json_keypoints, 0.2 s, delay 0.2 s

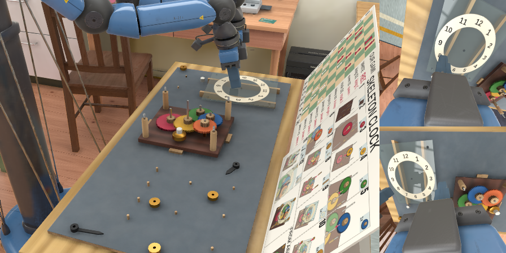R 614 86 115, 20 11 -97, 22 -97 -6, 0. L 573 269 85, 10 0 -100, 23 -97 2, 0. Base. Camera 822 -965 685, -26 79 -56, 95 31 0
{"right": {"points": [588.9, 73.2, 232.2, 611.3, 96.0, 116.1, 615.7, 76.5, 114.8]}, "left": {"points": [561.5, 269.2, 204.3, 575.5, 259.5, 85.0, 571.0, 279.0, 84.6]}, "base": [0.0, 0.0, 0.000]}

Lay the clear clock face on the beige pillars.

{"right": {"points": [579.2, 79.6, 172.3, 615.9, 111.6, 62.2, 618.2, 92.0, 59.1]}, "left": {"points": [595.0, 318.1, 182.0, 599.5, 308.2, 62.1, 597.1, 328.1, 62.0]}, "base": [0.0, 0.1, 0.000]}
